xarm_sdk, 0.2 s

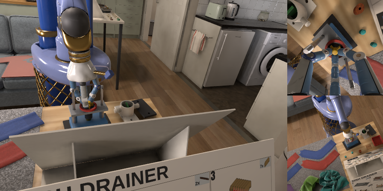R 472 -135 909, 4 7 -100, 7 -100 -6, 7, tips 0 -15 146, 12 8 146, -5 2 145. Base. Camera 980 -381 1285, -61 61 -52, 65 75 12
arm.set_servo_cartesian([472.0, -134.6, 908.8, -176.3, -2.5, 3.8])
arm.set_gripper_position(43)
arm.move_thumb(0.0, -15.3, 146.4)
arm.move_index(12.0, 7.6, 145.9)
arm.move_middle(-4.7, 2.4, 145.2)
base.move(0.0, 0.0, 0.0)

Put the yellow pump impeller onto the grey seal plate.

arm.set_servo_cartesian([472.0, -134.6, 903.6, -176.3, -2.5, 3.8])
arm.set_gripper_position(0)
arm.move_thumb(0.0, -8.3, 143.4)
arm.move_index(5.0, 0.6, 141.9)
arm.move_middle(-0.7, 0.4, 143.2)
base.move(0.2, 0.1, 0.0)
